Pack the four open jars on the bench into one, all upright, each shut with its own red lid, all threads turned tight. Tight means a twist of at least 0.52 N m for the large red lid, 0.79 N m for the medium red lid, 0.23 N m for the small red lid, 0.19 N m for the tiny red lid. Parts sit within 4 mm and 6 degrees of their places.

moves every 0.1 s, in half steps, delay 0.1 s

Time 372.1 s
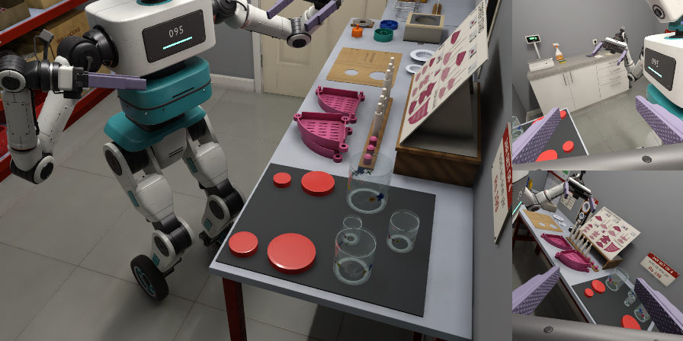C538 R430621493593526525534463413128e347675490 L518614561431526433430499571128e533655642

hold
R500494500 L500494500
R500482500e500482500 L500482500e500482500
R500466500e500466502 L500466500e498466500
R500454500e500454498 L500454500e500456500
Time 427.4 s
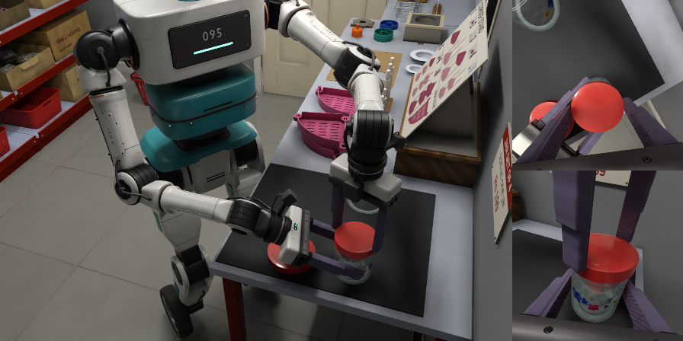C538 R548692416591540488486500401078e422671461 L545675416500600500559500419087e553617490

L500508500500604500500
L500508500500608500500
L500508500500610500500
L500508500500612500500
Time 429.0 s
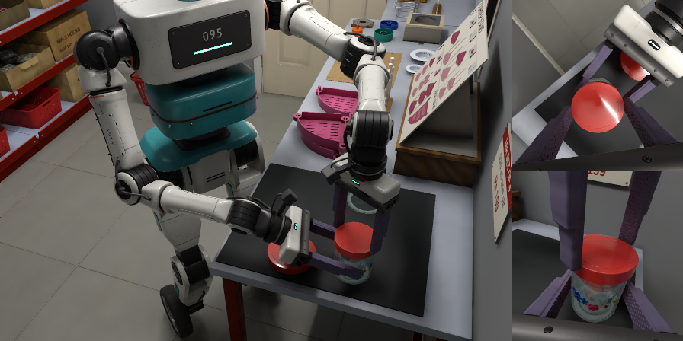C538 R548692416591540487486500401078e422671461 L545676416500600500455500589087e556611491

L502508502500608498500
L502508502500592498500e500510500
L502508500500570500500e498508498
L502508500500546500500
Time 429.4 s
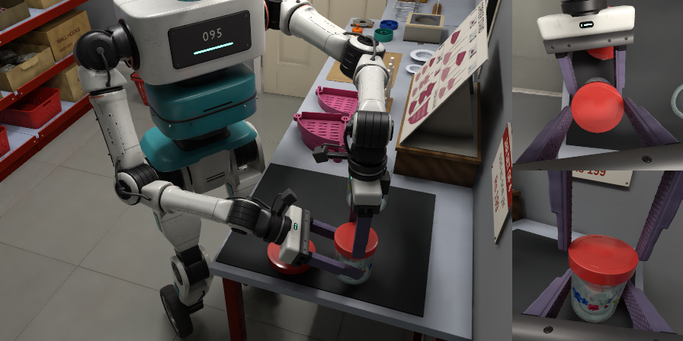C538 R548692416591540487486500401078e422671461 L545676416499600500522500598087e555611491

L502508502500530498500
L502508502500524498500
L502508502500522500500
L502508502500522500500
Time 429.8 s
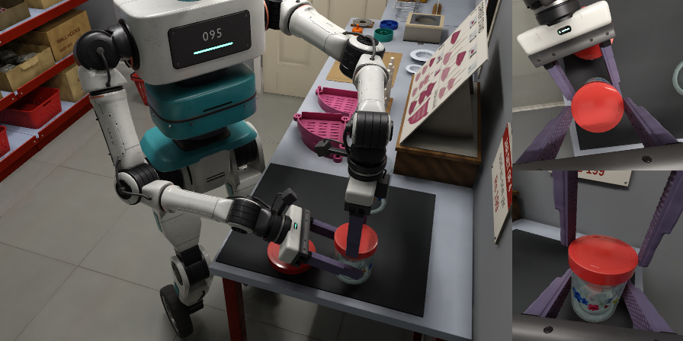C538 R548692416590541486485500401078e422671462 L545676416500600500537500593087e556611490

L502508500500522500500
L502508500500522500500
L502508502500520500500
L502508502500518500500
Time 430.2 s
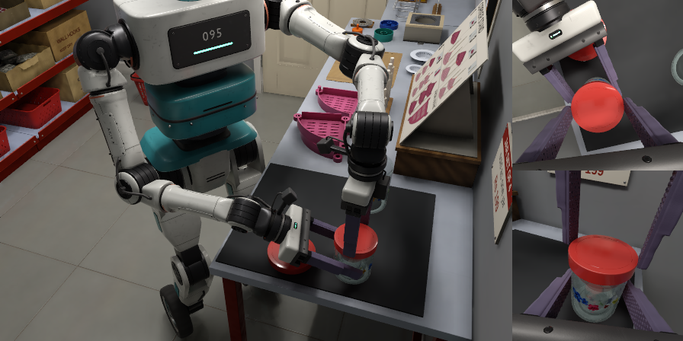C538 R548692416590540486484500401078e422671462 L545676416500600500548500588087e556610490

L502508502500518500500
R500502500500500500500 L500502500500498500500
hold
L502502498
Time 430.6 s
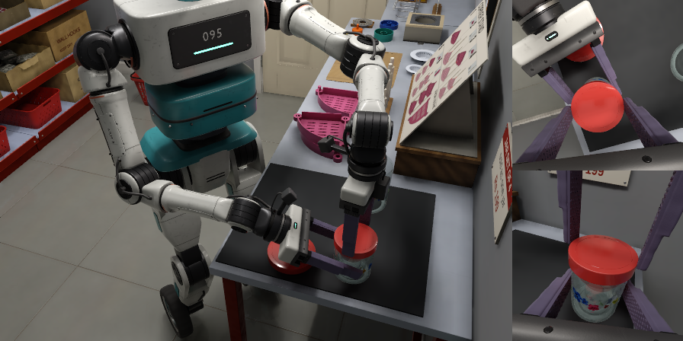C538 R548692416591540486485500401078e422671462 L545676416500600500549500587087e556610491

R502502498
hold
L502502498500502500500
L502502498500516500500
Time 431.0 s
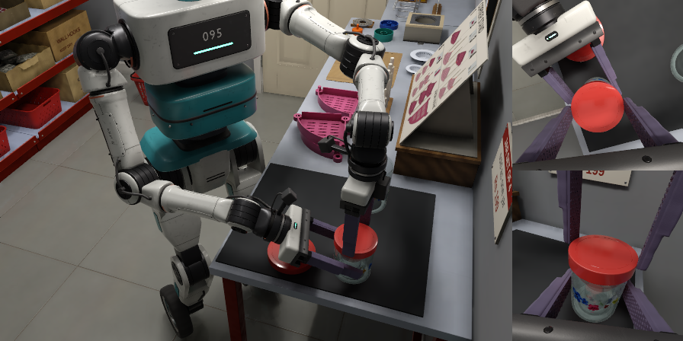C538 R548692416590540486485500401078e422671462 L545676416500600500549500587087e555610490

L500502498500528500500
L500502500500538500500
L500502500500536500500
L500502500500524500500
